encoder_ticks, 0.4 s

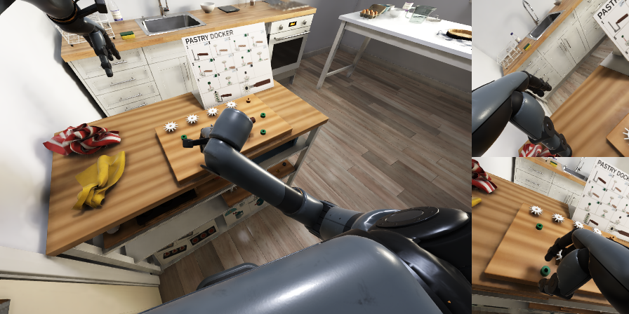R joints 18 19 -37 132 7 -99 57, 480 -41 89, -1 23 -97, 100 -5 -2, 20, tips 17 21 123, 26 71 125, 6 44 75, -13 40 67. L joints 94 46 -68 43 -99 69 -162, 770 173 280, 0 0 -100, -100 0 0, 96, tips 17 13 122, 29 -106 123, 6 -107 125, -18 -107 121. Torso joints 655. Camera 121 -23 523, 58 -19 -79, -31 -95 0
2250,2266,1629,3546,2126,918,2702,20,17,21,123,26,71,125,6,44,75,-13,40,67,3118,2570,1269,2534,922,2829,203,96,17,13,122,29,-106,123,6,-107,125,-18,-107,121,655

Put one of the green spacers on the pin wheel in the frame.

2232,2279,1638,3503,2130,982,2687,20,17,21,123,26,72,126,6,44,74,-13,40,67,3118,2571,1270,2535,922,2829,203,96,17,13,122,29,-106,124,6,-107,125,-18,-107,121,655
